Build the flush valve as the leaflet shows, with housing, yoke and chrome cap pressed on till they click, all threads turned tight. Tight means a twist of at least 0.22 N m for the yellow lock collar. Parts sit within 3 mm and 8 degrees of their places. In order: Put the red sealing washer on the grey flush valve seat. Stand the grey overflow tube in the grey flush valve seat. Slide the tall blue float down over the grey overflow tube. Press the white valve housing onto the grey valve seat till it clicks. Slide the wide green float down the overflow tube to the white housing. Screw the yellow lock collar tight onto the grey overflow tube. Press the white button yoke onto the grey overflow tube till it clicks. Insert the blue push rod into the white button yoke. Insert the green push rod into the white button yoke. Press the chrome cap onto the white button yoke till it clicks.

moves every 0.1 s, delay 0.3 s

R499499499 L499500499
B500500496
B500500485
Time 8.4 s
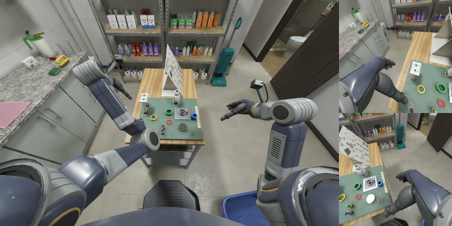C554 R568608331444580519559523577096t515488623i521606624m504606625r487607622l472604602e592623254 L441605362537592514563487424096t515512623i521394624m504394625r487393622l472396602e476609295 E501553

B500500471
B500500457
B500500446
B500500438
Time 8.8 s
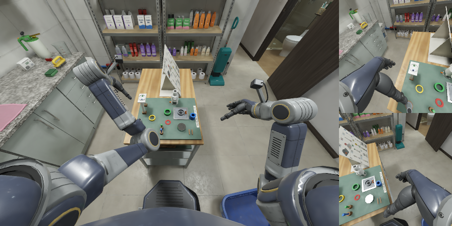C554 R568608331444581519559523577096t515488623i521606624m504606625r487607622l472604602e592623254 L442605362537592514563487424096t515512623i521394624m504394625r487393622l472396602e476609295 E501553

B500500432
B500500430
B500500430
B500500434
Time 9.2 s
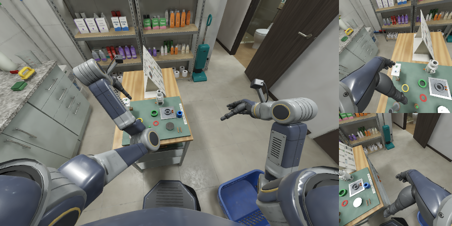C554 R568608331444580519559523577096t515488623i521606624m504606625r487607622l472604602e591623256 L441605362537592514563487424096t515512623i521394624m504394625r487393622l472396602e474609294 E501553

B500500441
B500501450
B500501461
B499501475
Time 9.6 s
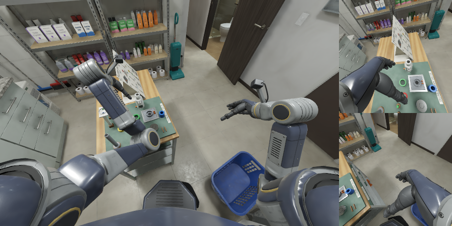C554 R567608331443580519559524577096t515488623i521606624m504606625r487607622l472604602e590623253 L441605361536592514563487424096t515512623i521394624m504394625r487393622l472396602e475609294 E501553

B499501490
hold
hold
hold
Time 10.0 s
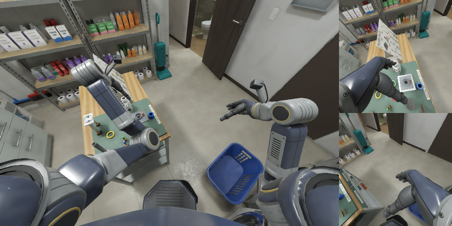C554 R566608330444580519559523577096t515488623i521606624m504606625r487607622l472604602e590623253 L440605361536592514563487424096t515512623i521394624m504394625r487393622l472396602e474609294 E501553

hold
hold
L499499498
hold
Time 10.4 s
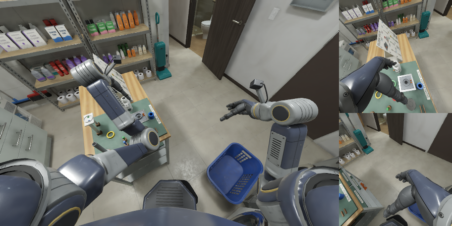C554 R566608330444580519559523577096t515488623i521606624m504606625r487607622l472604602e590623252 L440605361537592514563487424096t515512623i521394624m504394625r487393622l472396602e474609293 E501553

hold
hold
E507500
E529500
E560500
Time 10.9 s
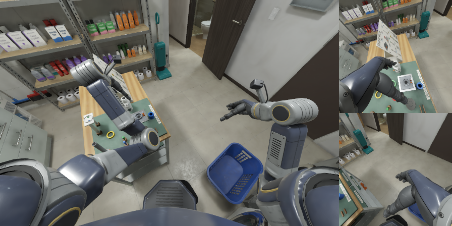C554 R566608330444580519559523577096t515488623i521606624m504606625r487607622l472604602e590623252 L440605361536592514563487424096t515512623i521394624m504394625r487393622l472396602e474609294 E501553

E587500
E598500
E589500
E560500
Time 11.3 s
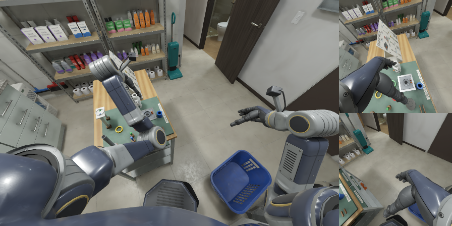C554 R581608318447580527570523567096t515488623i521606624m504606625r487607622l472604602e592623238 L461605368538592509551487415096t515512623i521394624m504394625r487393622l472396602e484609297 E510553

hold
hold
hold
hold
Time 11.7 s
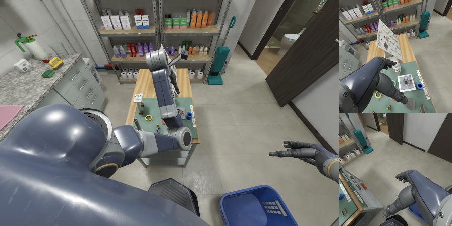C554 R606608284460580544590523537096t515488623i521606624m504606625r487607622l472604602e588623205 L512605373539592494517487402096t515512623i521394624m504394625r487393622l472396602e508609298 E531553

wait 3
L498499500
L498497501501500500500
L498494504503500500500e496502503
L497491506505500501500e492503507
L497489508506501501500e491503509
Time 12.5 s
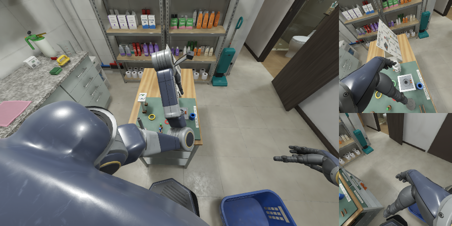C554 R607608282461580545590523536096t515488623i521606624m504606625r487607622l472604602e588623204 L513605373539592494516487402096t515512623i521394624m504394625r487393622l472396602e509609298 E532553

L498487509507501502500e490503510
L498485510507501502500e487504513
L499485510508502503500e483504514
L500486510509503504500e481505514
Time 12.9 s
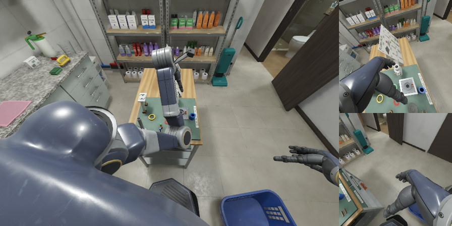C554 R607608282461580545590523536096t515488623i521606624m504606625r487607622l472604602e588623204 L513600377537593501515495401096t515512623i521394624m504394625r487393622l472396602e504611303 E532553

L500487509508503504500e479505514
L501490507507503504500e476505515
L503495505507504505500e474506513
L503500504506505506500e473506512
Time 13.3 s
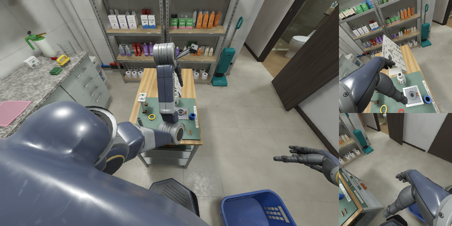C554 R607608282461580545590523536096t515488623i521606624m504606625r487607622l472604602e588623204 L513594381533594510512507401096t515512623i521394624m504394625r487393622l472396602e498613307 E532553

L503504502504505506500e472504511
L504511500503505507500e471504509
L503517498501506507500e471504507
L502522496499506507500e472504506
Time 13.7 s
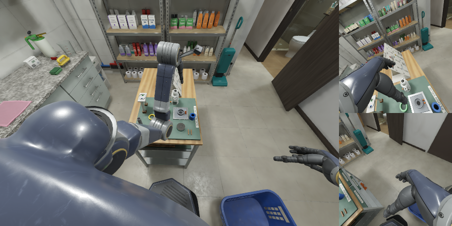C554 R607608282461580545590523536096t515488623i521606624m504606625r487607622l472604602e588623204 L515592385524595519504519402096t515512623i521394624m504394625r487393622l472396602e483616315 E532553

L501526495498505506500e473503505
L500529493497504506500e474502503
L499531491496504506500e476501501
L497531490495504506500e479500501
